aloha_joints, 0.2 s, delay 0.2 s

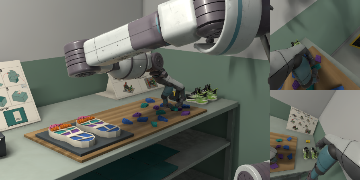R joints 72 48 -49 120 -130 96 -125, 651 -183 333, 0 0 -100, 100 0 0, 119, tips 21 -14 152, 30 130 154, 6 130 155. L joints 73 42 -83 100 83 -48 -24, 624 42 48, 0 0 -100, -25 97 0, 6, tips 24 -39 133, 27 -75 136, 9 -55 79. Torso joints 556. Base. Camera -872 719 539, 92 -30 -24, -31 -95 0
[1.274, 0.741, -1.446, 1.741, 1.449, -0.834, -0.422, 0.05, 0.024, -0.039, 0.133, 0.027, -0.075, 0.136, 0.009, -0.055, 0.079, 1.254, 0.837, -0.855, 2.099, -2.272, 1.674, -2.188, 1.00, 0.021, -0.014, 0.152, 0.030, 0.130, 0.154, 0.006, 0.130, 0.155, 0.556, 0.000, 0.000, 0.000]

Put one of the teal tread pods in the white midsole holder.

[1.192, 0.998, -1.417, 1.951, 1.124, -0.751, 0.095, 0.00, 0.025, -0.044, 0.131, 0.027, -0.070, 0.133, 0.009, -0.055, 0.079, 1.250, 0.837, -0.858, 2.096, -2.274, 1.673, -2.188, 1.00, 0.021, -0.014, 0.152, 0.030, 0.130, 0.154, 0.006, 0.130, 0.155, 0.557, 0.000, 0.000, 0.000]
